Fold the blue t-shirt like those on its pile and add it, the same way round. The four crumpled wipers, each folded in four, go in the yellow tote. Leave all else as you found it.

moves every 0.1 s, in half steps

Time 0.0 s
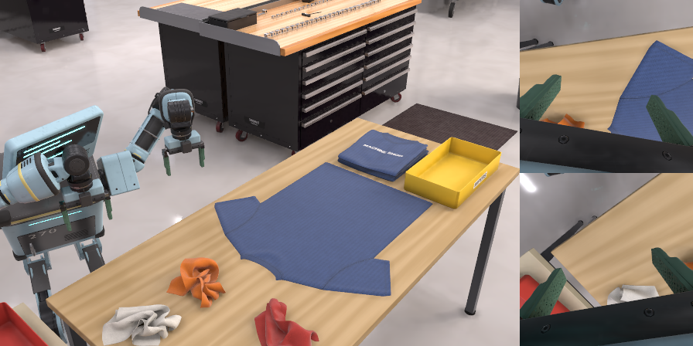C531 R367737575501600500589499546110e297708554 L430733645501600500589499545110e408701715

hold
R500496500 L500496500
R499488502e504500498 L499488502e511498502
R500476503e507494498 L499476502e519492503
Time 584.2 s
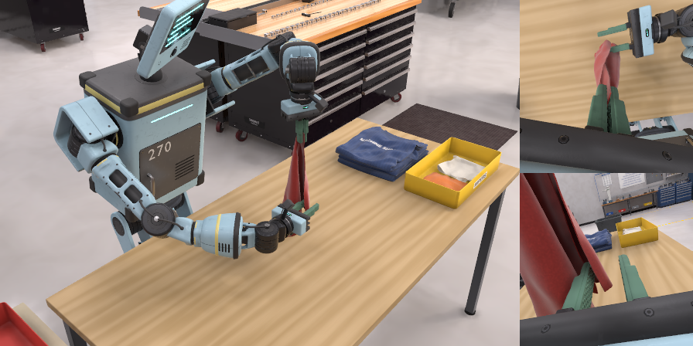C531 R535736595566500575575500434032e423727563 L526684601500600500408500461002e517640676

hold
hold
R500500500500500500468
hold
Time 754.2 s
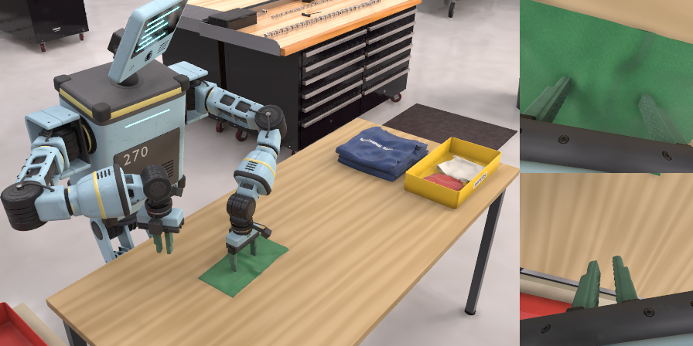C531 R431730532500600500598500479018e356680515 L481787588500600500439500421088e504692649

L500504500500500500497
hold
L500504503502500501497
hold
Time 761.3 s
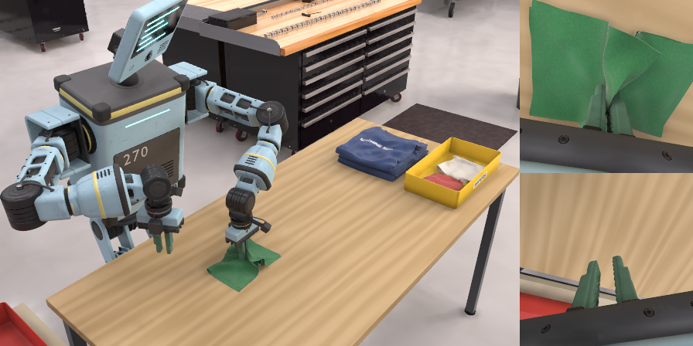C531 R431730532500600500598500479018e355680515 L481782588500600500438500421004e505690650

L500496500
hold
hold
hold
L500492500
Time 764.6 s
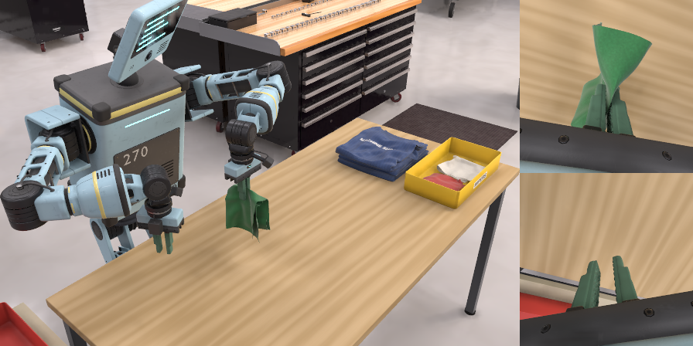C531 R431730532500600500598500479018e356680515 L483725588500600500436500423004e507658660

hold
hold
hold
hold
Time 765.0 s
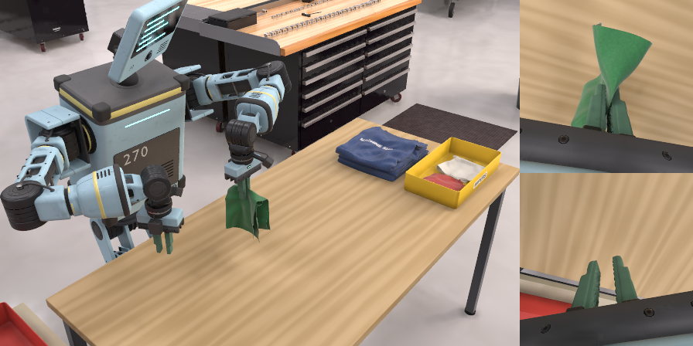C531 R431730532500600500598500479018e356680515 L483725588500600500436500423004e507658660

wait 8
B500501500
B499503499
B499505498
B498507498
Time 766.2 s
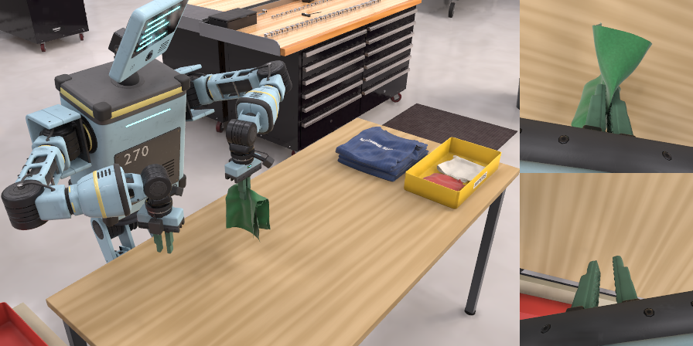C531 R431730533500600500598500479018e356680516 L484725589500600500436500423004e507658661

B498509498
B498511497
B497512496
B497514496
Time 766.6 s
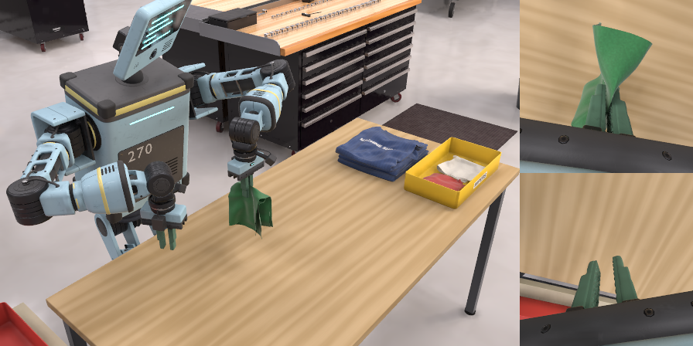C531 R433730536500600500598500478018e357680520 L486725593500600500435500424004e510658664

B496516495
B496518495
B496520494
B496521494
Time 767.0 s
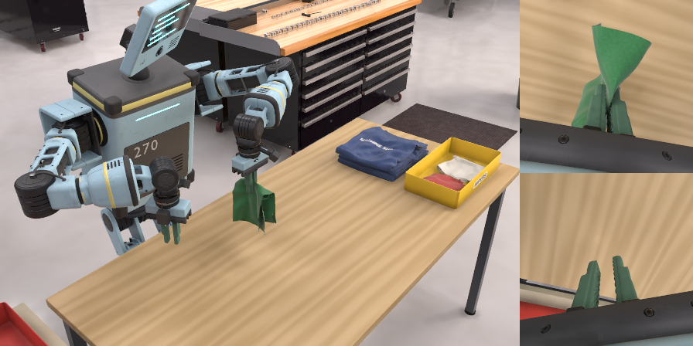C531 R435730543500600500597500476018e359680527 L489725598500600500434500425004e514658668

B495523493
B494524493
B494526493
B494527493
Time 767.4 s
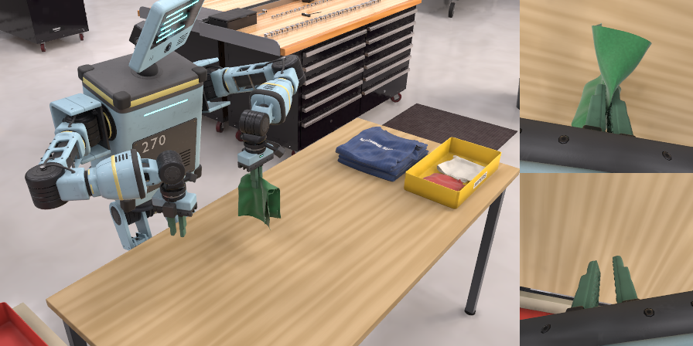C531 R438730551500600500597500474018e362680537 L493725606500600500432500426004e520658675

B494529492
B493530491
B493531491
B493532490
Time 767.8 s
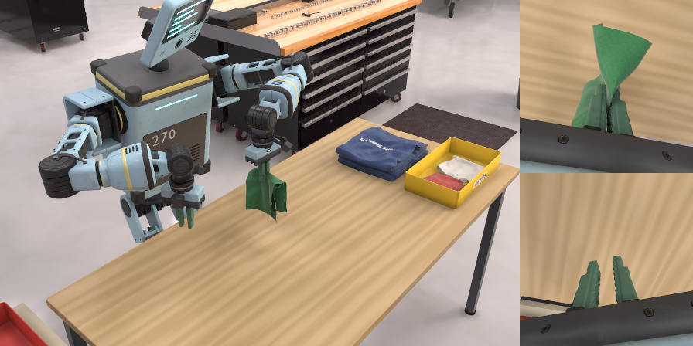C531 R442730562500600500596500472018e365680549 L499725614500600500431500428004e527658683

B493534490
B492535490
B492536490
B492537489
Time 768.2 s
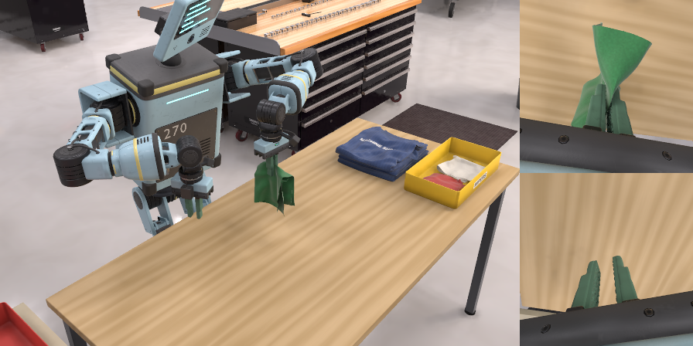C531 R448730573500600500595500469018e370680563 L506725625500600500428500430004e536658692

B492538489
L500500500 B492538489
B491538489
B491539489
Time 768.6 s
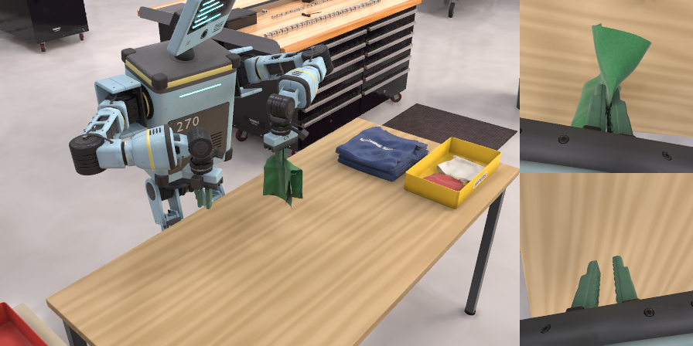C531 R454730586500600500594500466018e376680578 L513725635500600500426500433004e545658701

B491540489
B491541488
B491541488
B491542488
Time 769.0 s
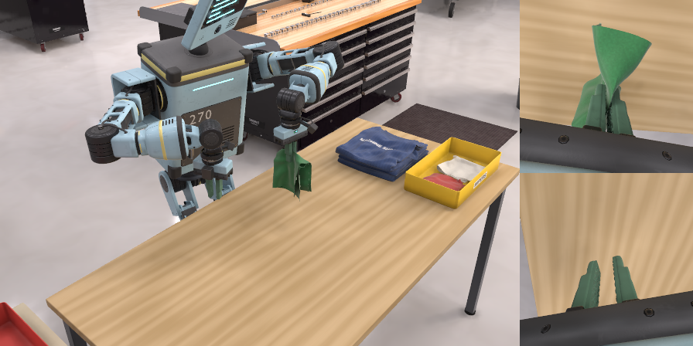C531 R461730599500600500593500463018e382680594 L522725646500600500424500435004e556658711

B491542488
B491542488
B491541488
B491541488
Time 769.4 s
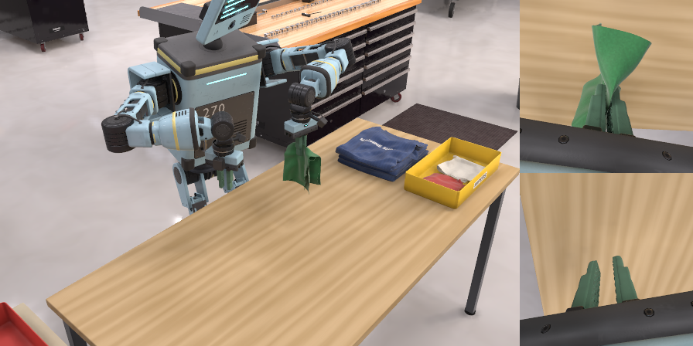C531 R468730613500600500591500459018e390680610 L531725657500600500421500438004e568658721

B491541488
B491541488
B491541488
B491540489
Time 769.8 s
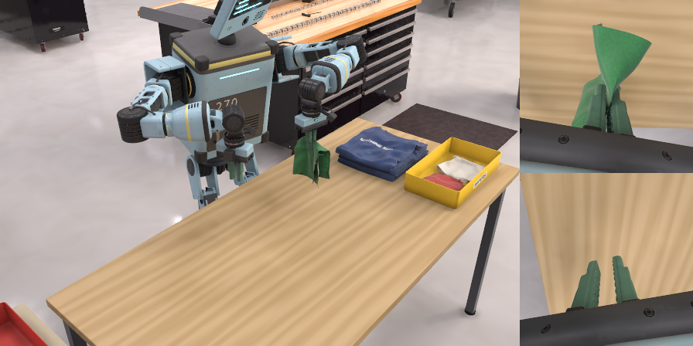C531 R476730625500600500590500456018e398680626 L541725668500600500419500441004e580658730

B492540489
B492539489
B492538489
B492538489
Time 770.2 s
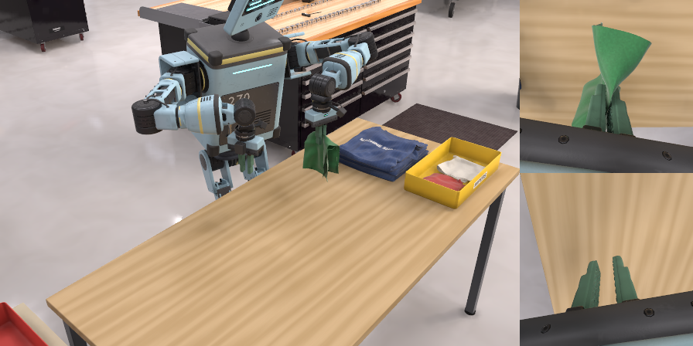C531 R484730637500600500588500453018e406680640 L550725677500600500417500444004e591658739

B492537489
B492536489
B492535490
B492534490
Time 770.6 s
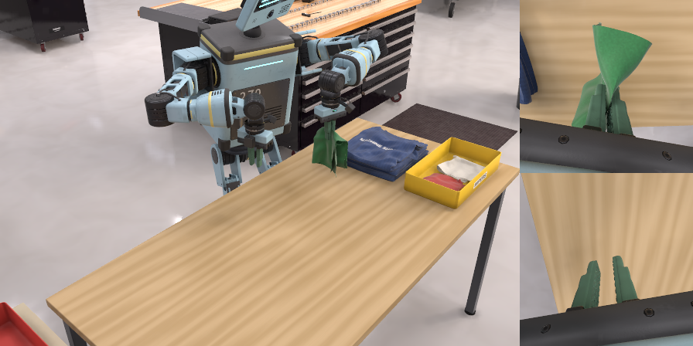C531 R492730648500600500587500450018e414680653 L559725686500600500416500446004e602658746

B493533490
B493532491
B493531492
B493529492
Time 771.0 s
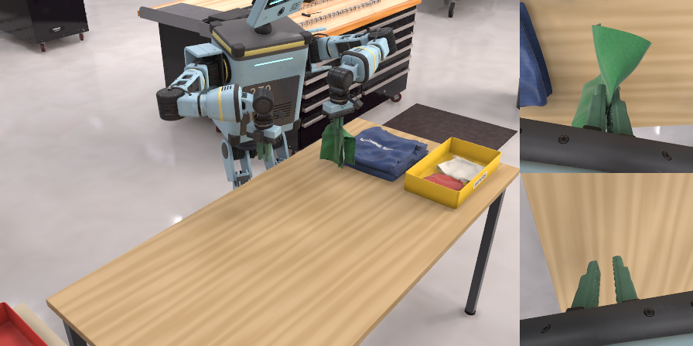C531 R499730657500600500585500448018e421680665 L567725693500600500414500449004e612658752

B494527492
B494526492
B495525493
B495524493
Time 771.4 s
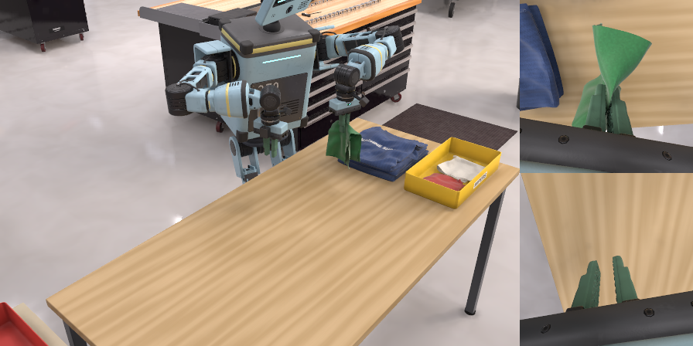C531 R504730664500600500584500446018e427680674 L574725699500600500413500451004e620658757

B495522494
B495520494
B496518495
B497516495
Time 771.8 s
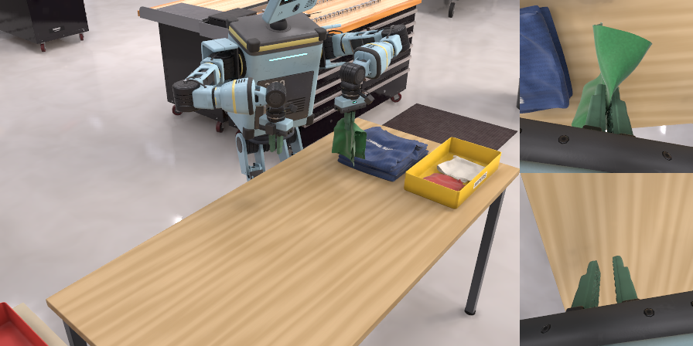C531 R509730670500600500583500445018e432680681 L579725704500600500412500452004e627658761

B497515496
B497513496
B497511497
B498509497
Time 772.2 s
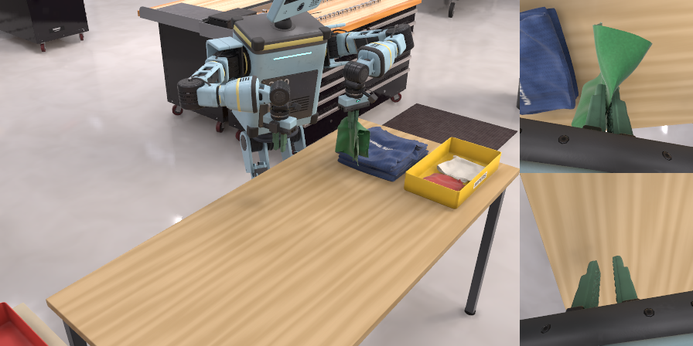C531 R512730673500600500583500444018e436680686 L582725706500600500412500453004e631658763

B498508498
B499506498
B499504499
hold
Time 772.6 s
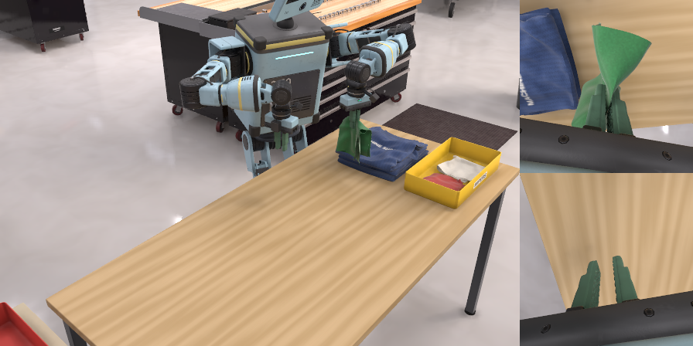C531 R513730675500600500582500443018e437680688 L584725707500600500412500453004e633658764

hold
hold
hold
hold
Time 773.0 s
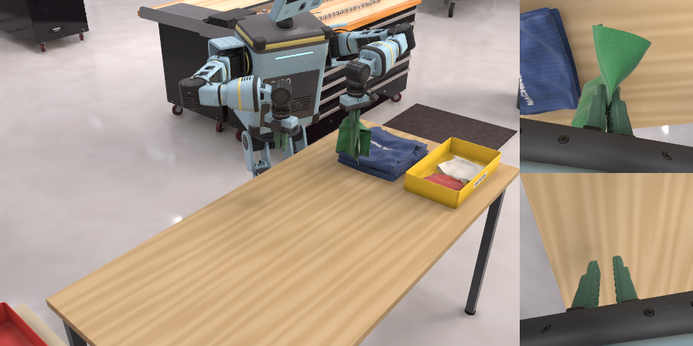C531 R513730675500600500582500443018e437680688 L583725707500600500412500453004e633658764

hold
hold
hold
hold
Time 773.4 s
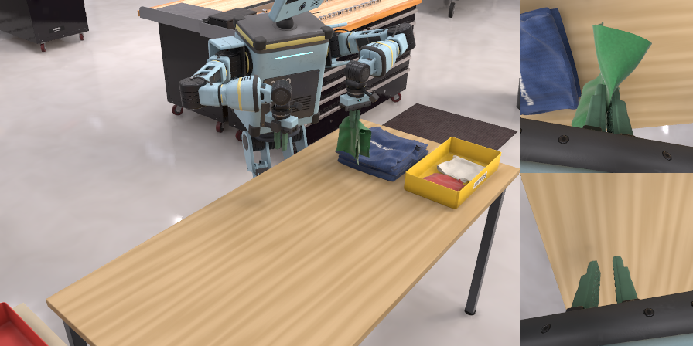C531 R513730675500600500582500443018e437680688 L583725707500600500412500453004e633658764

hold
hold
hold
hold
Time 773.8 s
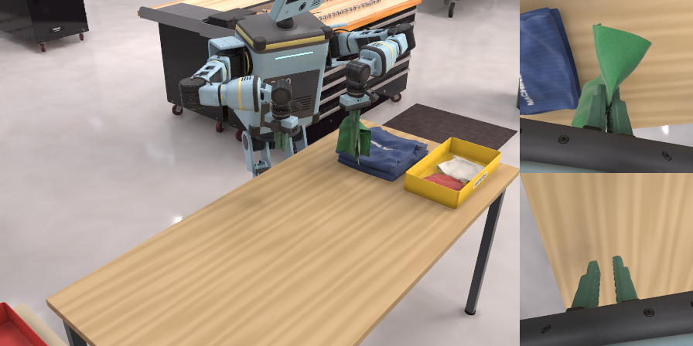C531 R513730675500600500582500443018e437680688 L583725707500600500412500453004e633658764

hold
hold
hold
hold
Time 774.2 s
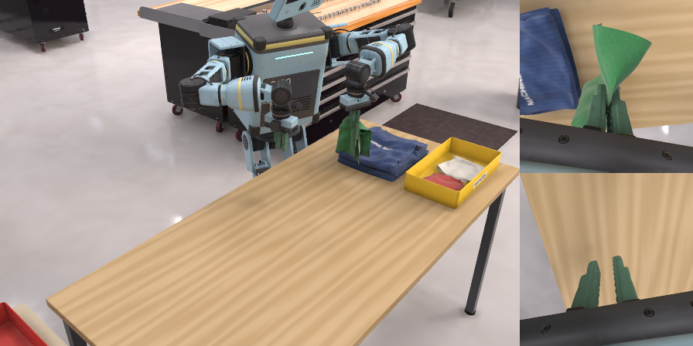C531 R513730675500600500582500443018e437680688 L583725707500600500412500453004e633658764

hold
hold
hold
hold
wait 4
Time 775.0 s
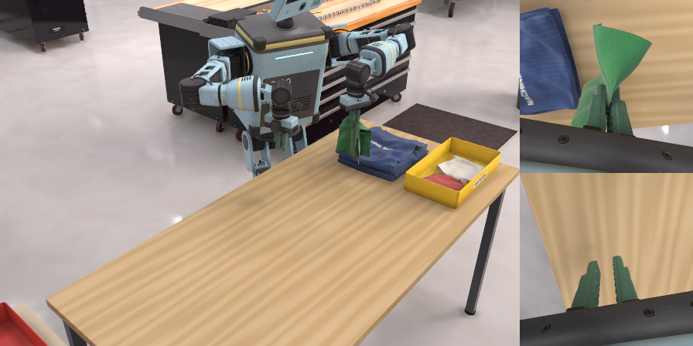C531 R513730675500600500582500443018e437680688 L583725707500600500412500453004e633658764

L515498495500498500500
L532496488499496502500
L551496484497492503500
L565496480497490503500
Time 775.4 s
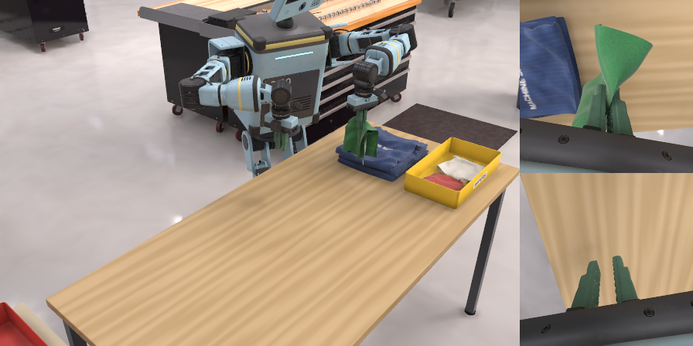C531 R513730675500600500582500443018e437680688 L591724705498600499414498450004e635659766

L572496481497490503500
L572496481497490503500
L573498484497490500500
L573498487497490500500
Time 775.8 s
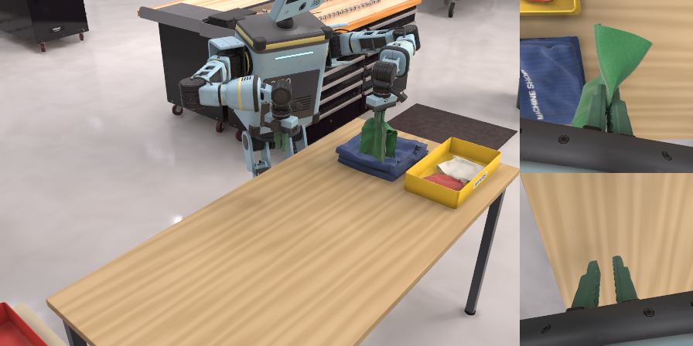C531 R513730675500600500582500443018e437680688 L607724701497600497418496443004e640661771

L574500488497490503500
L574500488497490503500
L569500489496490505500
L563500489492492506500
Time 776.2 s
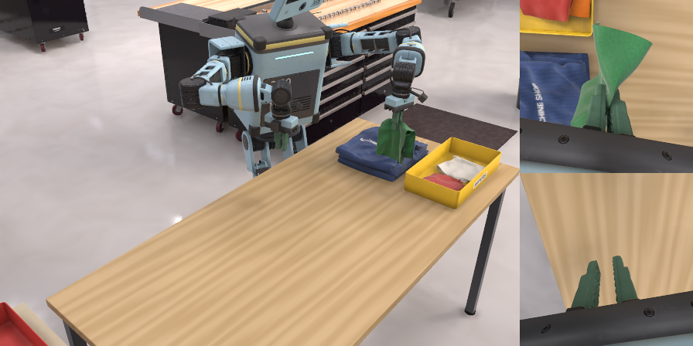C531 R513730675500600500582500443018e437680688 L622724698494600494422491438004e643664775

L558504492491492508500
L558506495492492509500
L558508495492494509500
L558510495492494509500
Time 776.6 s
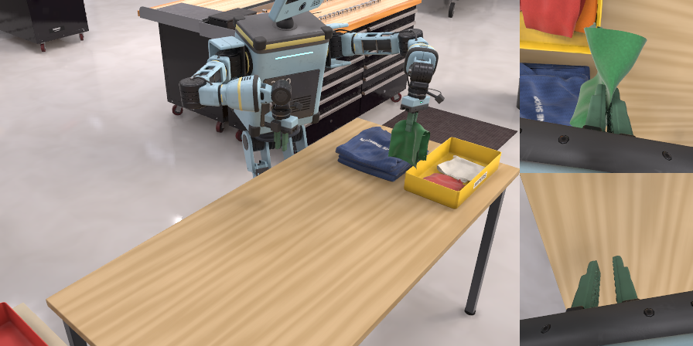C531 R513730675500600500582500443018e437680688 L635725697488598487426482435004e647668779

L555512495492494509500
L556512496491494508500e509512514
L555516498492494506500e508512512
L555516501493494508500e508516509
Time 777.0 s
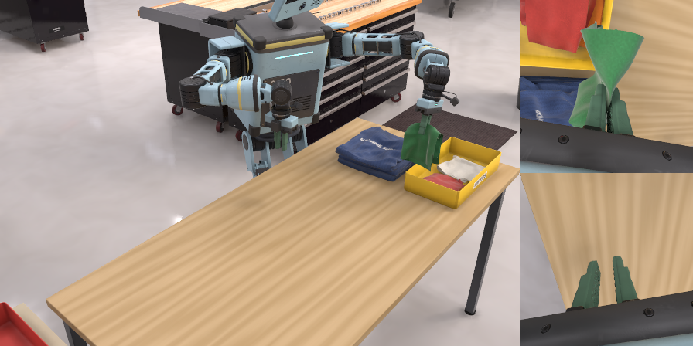C531 R513730675500600500582500443018e437680688 L647728696482597481431474433004e649671782

L555518501492494509500
L555514498491494508500
L555516501493494508500
L552518501493494508500
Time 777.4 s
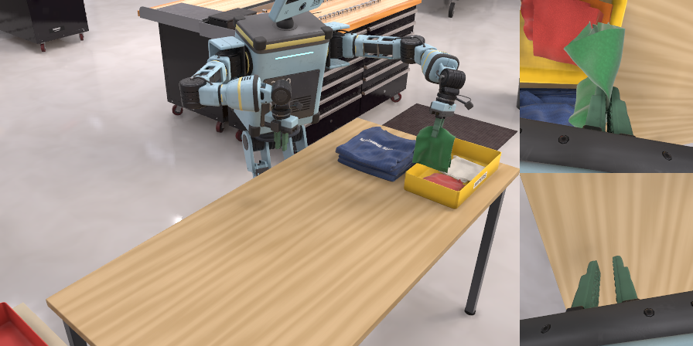C531 R513730675500600500582500443018e437680688 L659732696477594475436466431004e650675783

L543514500495494506500
L531510501496496505500
L516504500
hold
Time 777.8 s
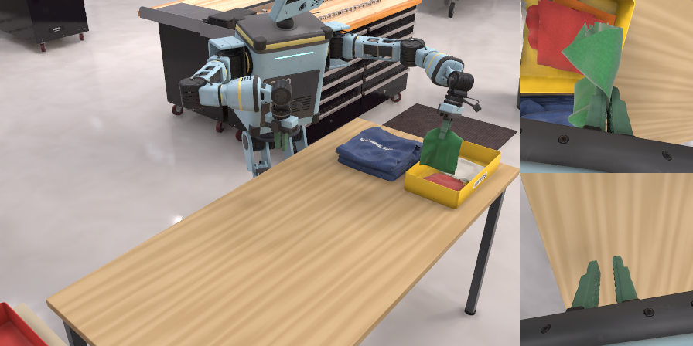C531 R513730675500600500582500443018e437680688 L664734696475593472438463431004e650678782

L500500500
hold
hold
hold
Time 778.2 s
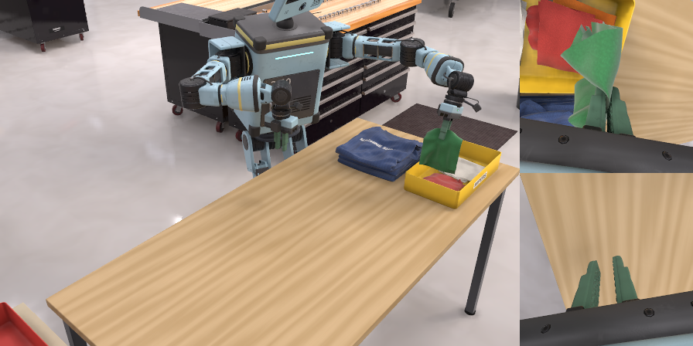C531 R513730675500600500582500443018e437680688 L664734696475593472438463431004e650678782

hold
hold
hold
hold
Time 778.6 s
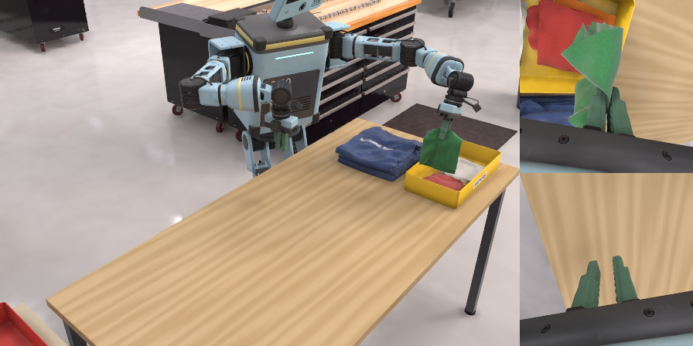C531 R513730675500600500582500443018e437680688 L664734696475593472438463431004e650678782

hold
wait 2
L505510504497500503500
L511522509496500505500
L518534516493500505500
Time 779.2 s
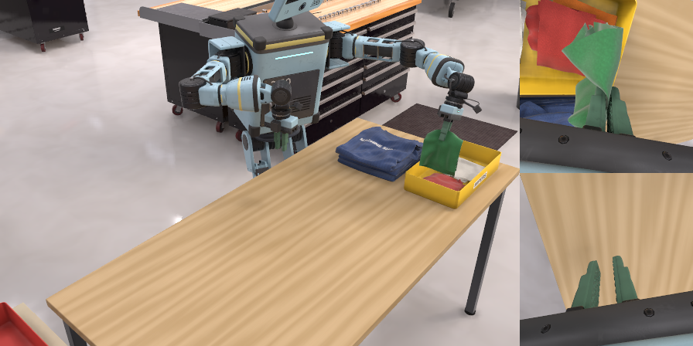C531 R513730675500600500582500443018e437680688 L665736697474592471439461431004e650680783

L523540520492500506500
L526544522491500508500
L527544524491500508500
L526542525491500508500
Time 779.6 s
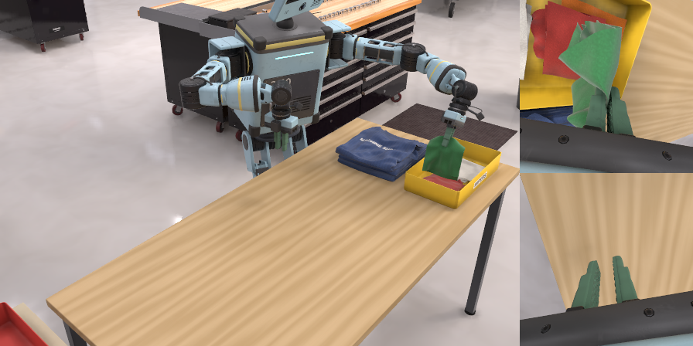C531 R513730675500600500582500443018e437680688 L671745701469589465441454434004e652686788

L526540528492500509500
L527538529495500506500
L527536529
L528534532
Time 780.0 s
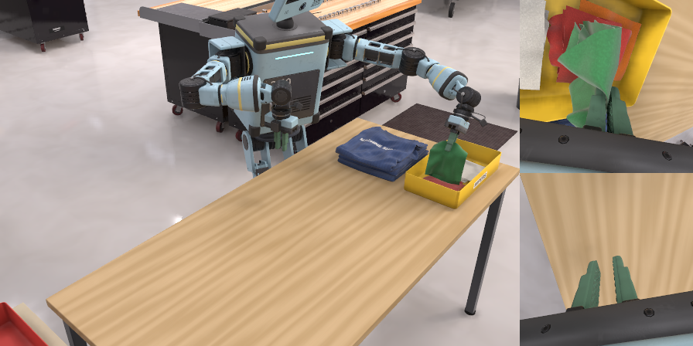C531 R513730675500600500582500443018e437680688 L677753707466586462443449436004e653691791

L528534535
L529532534501500498500
L529532534
L529530534
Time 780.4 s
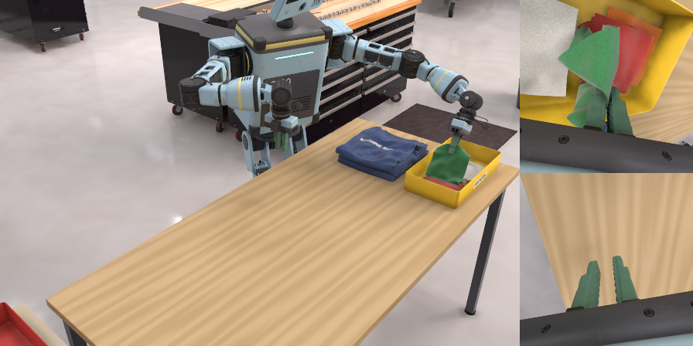C531 R513730675500600500582500443018e437680688 L683760715466586462443449436004e653695792

L531532535501500498500
L531530535505500494500
L529530534509500492500
L529528534512498489500
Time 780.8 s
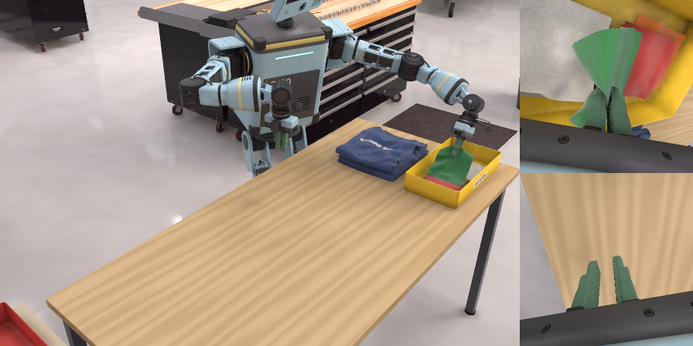C531 R513730675500600500582500443018e437680688 L690767722469589465441453434004e653698792

L529528534513500488500
L532528536513500488500
L531528535516500488500
L529526534516500488500
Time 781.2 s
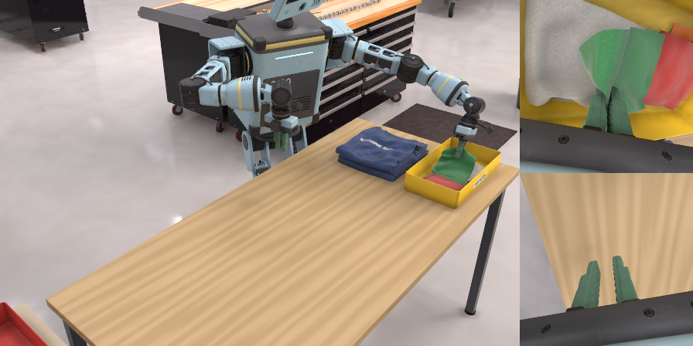C531 R513730675500600500582500443018e437680688 L696773730477594475438466430004e652699791

L526524528515500486500
L524524527516500485500
L524520527517500483500
L520516523516500485500
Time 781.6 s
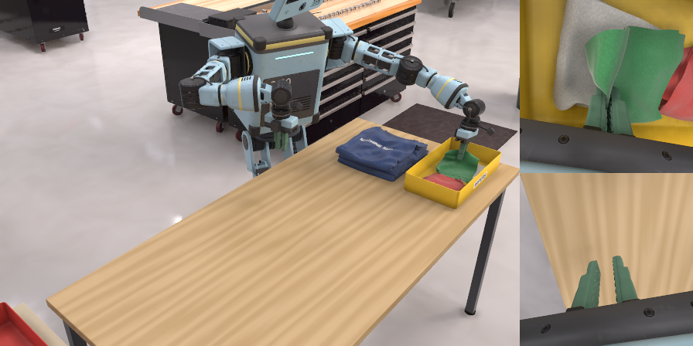C531 R513730675500600500582500443018e437680688 L701778736488598486435481427004e651700789

L514510515513500488500
L508506507
hold
hold
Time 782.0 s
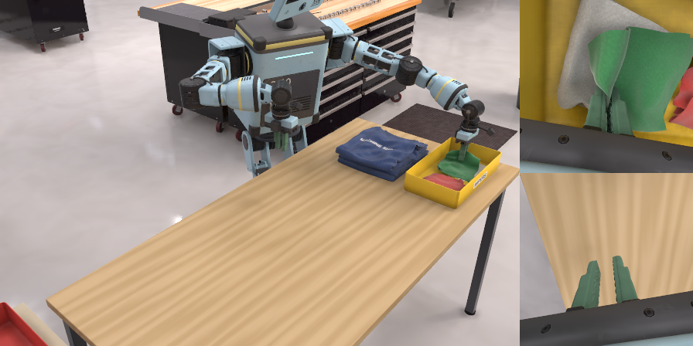C531 R513730675500600500582500443018e437680688 L703779738493599492434489426004e650700788

hold
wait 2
L500500500500500500515
hold
hold
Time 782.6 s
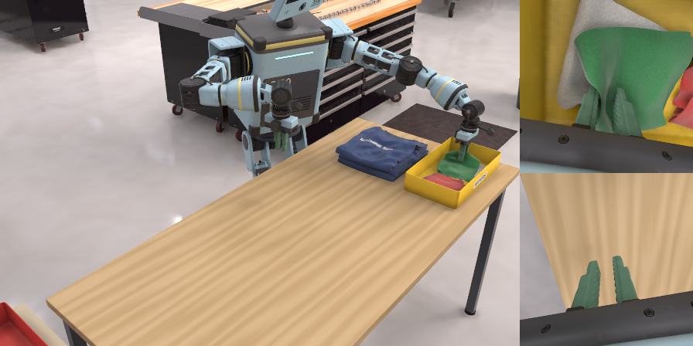C531 R513730675500600500582500443018e437680688 L703779738493599492434489426019e650700788

hold
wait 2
L505504504503500497500
L508508509505500497500
L511508515507500495500
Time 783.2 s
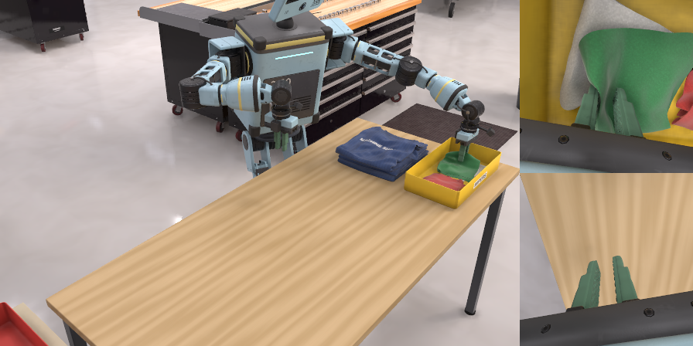C531 R513730675500600500582500443018e437680688 L704780739494600494434492426019e650701787

L517506520508500494500
L521504524508500494500
L521502524507500495500
L518486519504500495500
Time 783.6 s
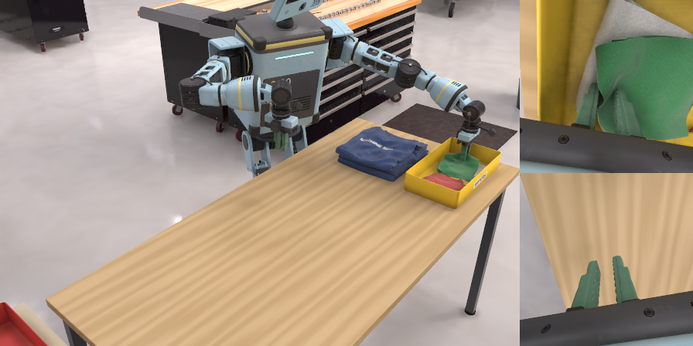C531 R513730675500600500582500443018e437680688 L708781743498600499433498425019e648702785

L512468513503500497500
L506452508
L500446503501502498500
L498448499501514498500
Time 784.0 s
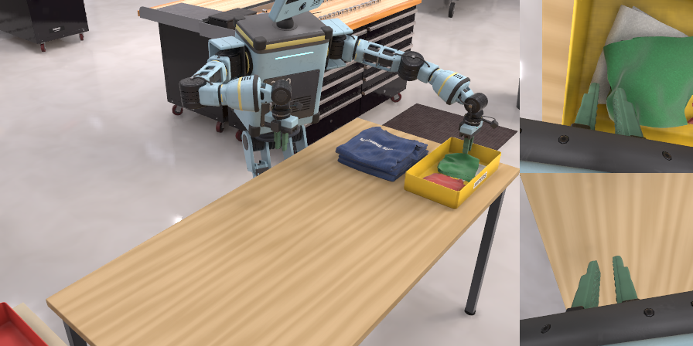C531 R513730675500600500582500443018e437680688 L710772745500600500433500426019e653695792

L497452495500526500500
L491450489500534503500
L485444484500538500500e509460511
L479442479500538500500
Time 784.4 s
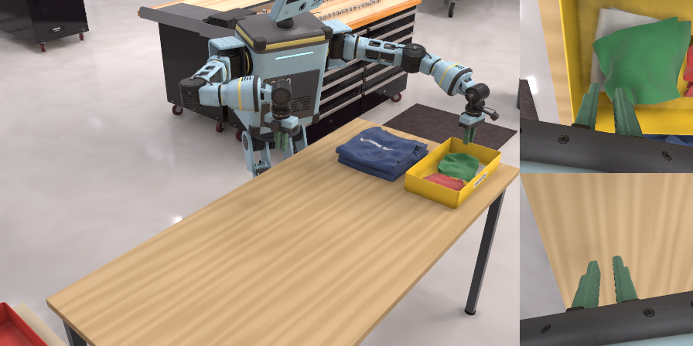C531 R513730675500600500582500443018e437680688 L708761743500600500418500443019e655688796

L476442476500538500500
L473446473502538501500
L474448472502538501500
L474456472500538500500
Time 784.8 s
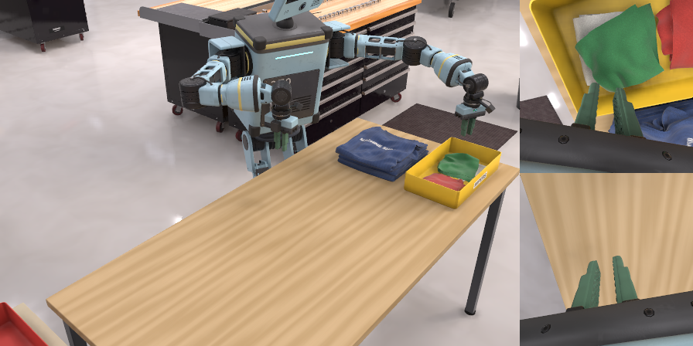C531 R513730675500600500582500443018e437680688 L702749738500600501405500469019e656681797

L474464472500538500500
L473472473500538500500
L474476472502538501500
L473478471502538501500
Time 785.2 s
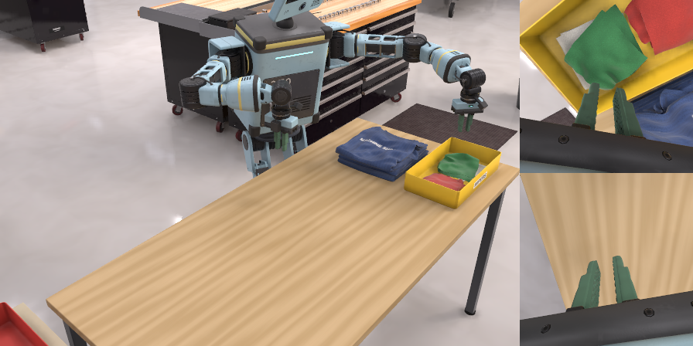C531 R513730675500600500582500443018e437680688 L697743732500600501400500497019e655678795

L470478468500538500500
L467480465500538500500
L464480463500538500500
L463482460500536500500
